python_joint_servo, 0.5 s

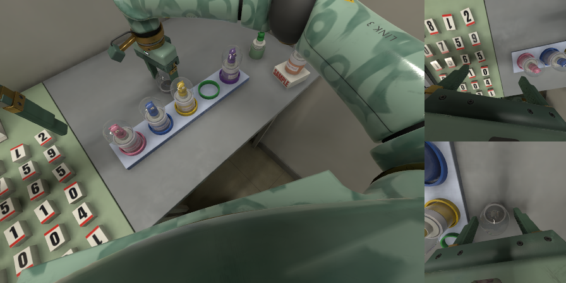R joints 104 4 -92 68 123 -106 -29, 580 16 831, 0 0 -100, 80 61 0, 78. L joints 104 63 -63 134 160 -139 127, 389 254 963, 1 0 -100, 1 -100 0, 110. Torso joints 186. Base. Camera 194 -17 1193, 38 -11 -92, -29 -96 0
right.servo_j([1.816, 0.062, -1.598, 1.193, 2.140, -1.858, -0.501])
right.gripper.move(0.078)
left.servo_j([1.821, 1.094, -1.102, 2.335, 2.797, -2.420, 2.218])
left.gripper.move(0.110)
torso.move(0.186)
base.move(0.000, 0.000, 0.000)

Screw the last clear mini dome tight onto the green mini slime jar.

right.servo_j([1.821, 0.068, -1.593, 1.200, 2.145, -1.862, -0.507])
right.gripper.move(0.048)
